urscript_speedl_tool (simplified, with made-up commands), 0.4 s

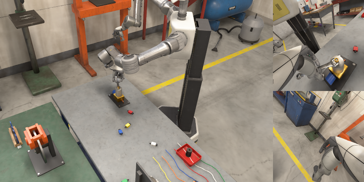R -130 1080 2040, 0 100 0, -79 0 61, 32, tips 14 18 123, 17 84 124, 7 47 80, -10 43 71. L -109 1181 1550, -4 97 -22, -97 -9 -23, 1, tips 17 -38 124, 19 -61 123, 7 -49 68, -11 -47 60. Base. Camera 1299, 2 63 77, 100 -3 0

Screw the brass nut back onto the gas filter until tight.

right: speedl(in_tool([0.000, 0.000, 0.000, 0.00, 0.00, 0.00]), a=5)
right: rq_move(177)
right: set_thumb([0.000, 0.000, 0.000])
right: set_index([0.000, 0.000, 0.000])
right: set_middle([0.000, 0.000, 0.000])
right: set_ring([0.000, 0.000, 0.000])
left: speedl(in_tool([-0.011, 0.003, -0.004, -0.02, 0.00, 0.00]), a=5)
left: rq_move(255)
left: set_thumb([0.000, 0.000, 0.000])
left: set_index([0.000, 0.000, 0.000])
left: set_middle([0.000, 0.000, 0.000])
left: set_ring([0.000, 0.000, 0.000])
set_base([0.000, 0.000, 0.000])
